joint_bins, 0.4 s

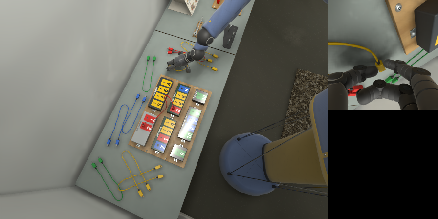R joints 66 68 -108 103 -18 -42 72, 748 -544 883, 59 -18 -79, 72 56 41, 0, tips 0 -23 165, 15 9 174, -15 -26 118. Torso joints 939. Base. Camera 703 134 2005, 6 -32 -95, -100 -4 -5

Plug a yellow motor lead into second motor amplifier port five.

130 129 127 129 127 129 128 0 128 129 127 128 128 128 128 128 128 128 128 128 128
